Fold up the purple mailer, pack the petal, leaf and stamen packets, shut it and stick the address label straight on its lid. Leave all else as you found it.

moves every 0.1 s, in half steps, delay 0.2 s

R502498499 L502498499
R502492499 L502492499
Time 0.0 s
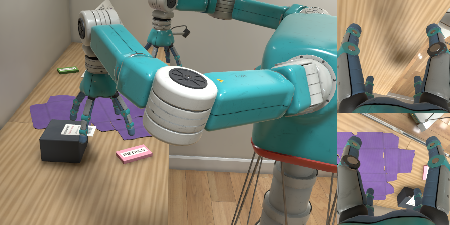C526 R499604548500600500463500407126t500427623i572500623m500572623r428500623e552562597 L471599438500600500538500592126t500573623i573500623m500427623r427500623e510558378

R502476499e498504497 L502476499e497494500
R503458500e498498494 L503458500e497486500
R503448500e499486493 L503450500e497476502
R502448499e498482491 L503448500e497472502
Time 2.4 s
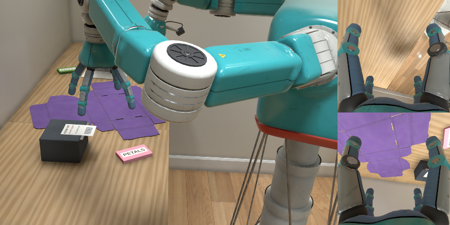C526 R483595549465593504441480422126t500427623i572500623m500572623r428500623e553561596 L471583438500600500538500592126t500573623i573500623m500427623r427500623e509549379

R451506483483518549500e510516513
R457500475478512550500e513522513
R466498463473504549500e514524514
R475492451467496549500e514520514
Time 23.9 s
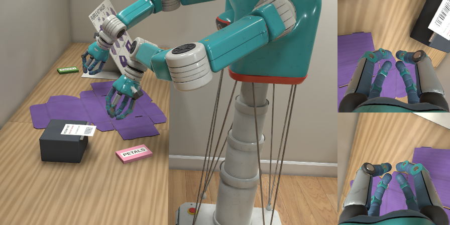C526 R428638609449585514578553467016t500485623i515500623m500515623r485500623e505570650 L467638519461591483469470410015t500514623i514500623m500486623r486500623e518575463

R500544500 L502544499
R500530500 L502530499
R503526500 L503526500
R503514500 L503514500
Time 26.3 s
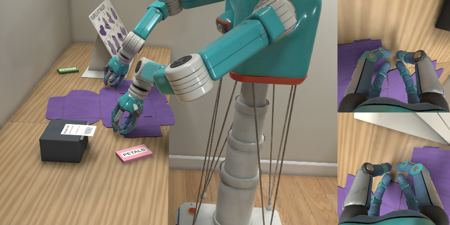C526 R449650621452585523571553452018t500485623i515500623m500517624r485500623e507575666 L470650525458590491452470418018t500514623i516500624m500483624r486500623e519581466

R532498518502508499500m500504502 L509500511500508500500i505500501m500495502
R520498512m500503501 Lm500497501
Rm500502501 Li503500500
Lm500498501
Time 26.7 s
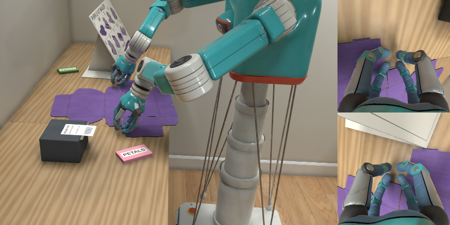C526 R454649625454585526568552449019t500485623i515500623m500518624r485500623e508575670 L471650527458590493448469420019t500514623i518500624m500482624r486500623e518581466

Rm500501500 Li501500501
Rt500496500i504500500m500505500r496500500 L503498500t500505501i506500501m500494501r495500500
R501492502t500487500i513500500m500515499r487500500 L500488500t500512501i514500500m500485500r488500500
R500484500t500480500i521500500m500526498r479500500 L500476503t500511500i516500499m500484499e494484499
R499478496t500477500i525500500m500534497r475500500 L512474516i508500499m500490499e491486505
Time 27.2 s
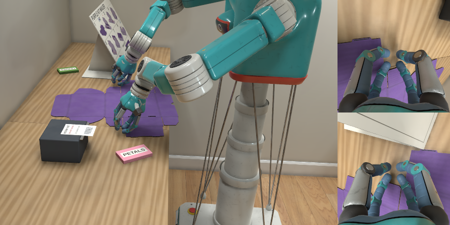C526 R455649625454585526568552449026t500481623i518500623m500520623r482500623e508574671 L471649527458591493448470420027t500519624i522500624m500478624r482500623e518581466

R499478493499500498500t500483500m500531496 L529478531i500500499m500500499r496500500
R505482483495500494500m500523496 L542484543i496500500m500504500
R509484473493500488500m500514497 L550486550
R514486463490500485500m500500501 L554488552
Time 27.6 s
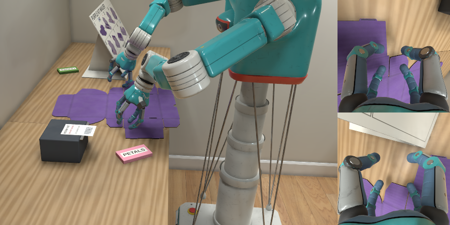C526 R455645623456586524570550448082t500458623i541500623m500553620r459500623e508572670 L476645533458590493448470420042t500526623i529500623m500471623r474500623e516580468

R516486459489500483500m500490503 L554486552
R516486459491500482500m500486504 L555486554
R516486459490500480500m500489502 L552488553e483520546
R516486459488500481500m500493501 L552488553501500502500e484520551
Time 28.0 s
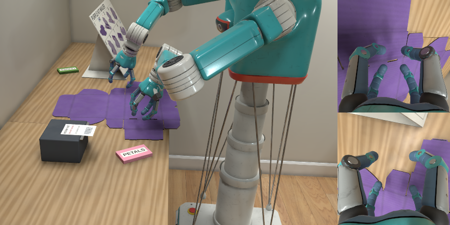C526 R458643615468593518575537445079t500457623i543500623m500550622r457500623e507572666 L488643544458590493448470420040t500526623i527500623m500473623r474500623e514586476

R515486460489500483500 L552486553e486522554
R518486458491500482500 L555486554
R516486459490500480500 L554486552
R515488460489500483500 L554486552
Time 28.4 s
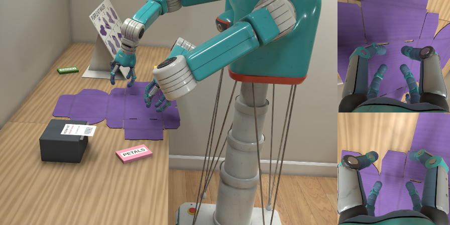C526 R462641605481598510579521443073t500457623i543500623m500543623r457500623e506572661 L499640556457590493448470420039t500526623i527500623m500473623r474500623e510590488

R513488465490500485500 L552488553
R514490469492500486500 L550488550
R511490476494500489500 L545488544
R509492483495500491500 L534492534
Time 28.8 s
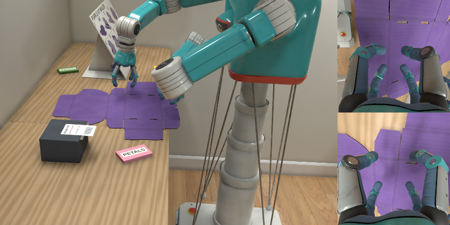C526 R465639597493600503581507442073t500457623i543500623m500543623r457500623e505572656 L510638567457590493448469420039t500526623i527500623m500473623r474500623e510596503

R506492485495500494500 L524494524
L513496510
hold
hold
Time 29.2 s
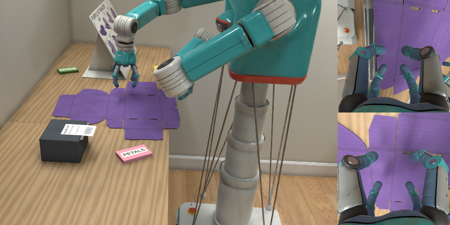C526 R466638594498600500581501442073t500457623i543500623m500543623r457500623e505573654 L515637572457590493448469420039t500526623i527500623m500473623r474500623e511598510

hold
R510512490500506500500 L507508487498502501500
R518528478500510500500 L515520473498506501500
R522540473501512502500 L519530460501510502500
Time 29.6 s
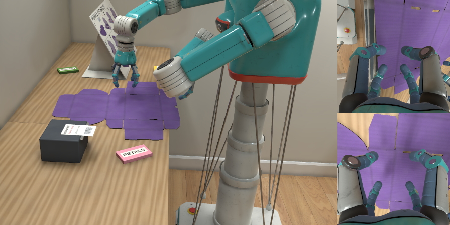C526 R467639593498600499580501441073t500457623i543500623m500543623r457500623e506573654 L516638571457590493448469421039t500526623i527500623m500473623r474500623e511599509

R521542476500510500500 L521538456501512502500e508500448
R514536486500506500500 L514540469500508500500
R506528495 L506538488
R503524500 L502534496
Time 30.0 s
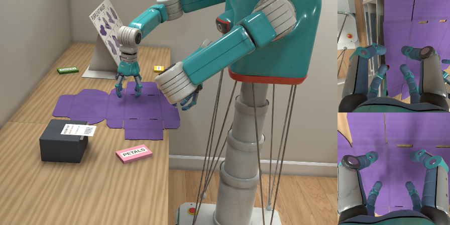C526 R470648588498600500576501435073t500457623i543500623m500543623r457500623e507578649 L519646563456590496443469424039t500526623i527500623m500473623r474500623e513599500

R502520499 L502530499
R500512500 L502516499
hold
Rm500500501
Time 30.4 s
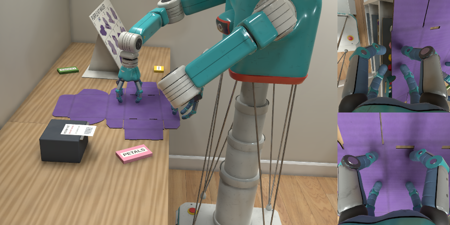C526 R470651588498600500576501435073t500457623i544500623m500543622r458500623e508580648 L519653563456590496443469424039t500526623i527500623m500473623r474500623e515601499

hold
Ri498500500
hold
Ri498500501r498500501 L497498500
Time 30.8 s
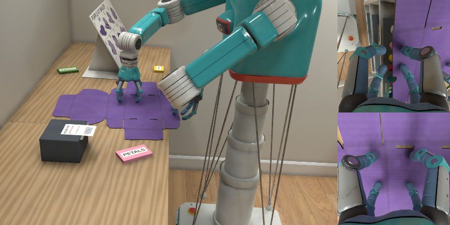C526 R470651588499600500576501435073t500457623i544500623m500543622r458500623e508580648 L519653563456590496443469424039t500526623i527500623m500473623r474500623e515601498

hold
Rm500500502
hold
Ri497500501
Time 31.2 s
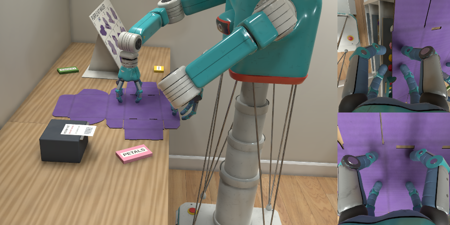C526 R470651588499600499576501435073t500457623i544500623m500543623r458500623e508580648 L519653563456590496443469424039t500526623i527500623m500473623r474500623e515601498

Rr497500500
L492498499
R501516502i497500500 L476496499
L470482498500502497500
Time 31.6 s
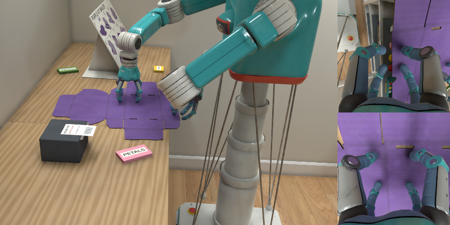C526 R470651588499600499576500435072t500457623i544500623m500543623r457500623e508580648 L518653563456590496443469424039t500526623i527500623m500473623r474500623e515601498

L476464499501502492500
L473450498501500489500
Ri496500500 L469446499501500489500i497500499m500502499e479464489
Rm500501501 L462450500501498492500m500503498e479462489
